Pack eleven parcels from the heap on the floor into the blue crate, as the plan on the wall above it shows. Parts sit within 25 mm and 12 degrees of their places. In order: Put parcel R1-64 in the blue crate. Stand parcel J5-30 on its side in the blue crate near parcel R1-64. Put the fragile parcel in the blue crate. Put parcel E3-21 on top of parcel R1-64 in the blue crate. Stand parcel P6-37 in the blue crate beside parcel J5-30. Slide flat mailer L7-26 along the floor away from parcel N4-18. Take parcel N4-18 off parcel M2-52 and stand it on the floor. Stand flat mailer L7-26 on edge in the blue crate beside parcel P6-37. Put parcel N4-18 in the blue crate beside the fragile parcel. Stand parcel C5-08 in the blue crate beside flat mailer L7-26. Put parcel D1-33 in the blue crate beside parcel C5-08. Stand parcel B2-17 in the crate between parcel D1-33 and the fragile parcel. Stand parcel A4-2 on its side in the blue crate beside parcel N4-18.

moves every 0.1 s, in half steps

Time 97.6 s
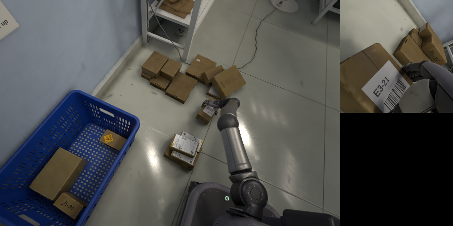C563 R594755385499600501419499558081t513486601i517592602m503589605r489592600e582672322

R472412521524504513500
R456430530534506518500
R443446537540508521500e487458497
R434456540540510521500e489464497
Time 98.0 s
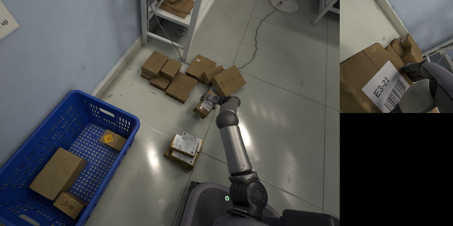C563 R586745391490598519422480559081t513486601i517591602m503588605r489592600e577664322

R428458541540512521500
R420454543540514521500
R412450543541516523500
R408440542538520521500
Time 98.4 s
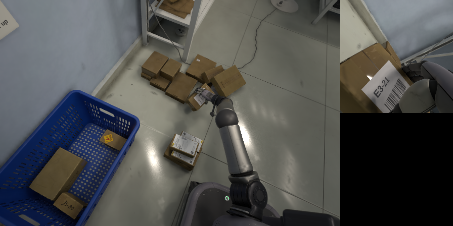C563 R573738399481589542430458558081t513486601i517591602m503588606r489592600e575659321

R401430542534522520500
R401418540530524519500
R402410535527524518500
R406400530523524517500
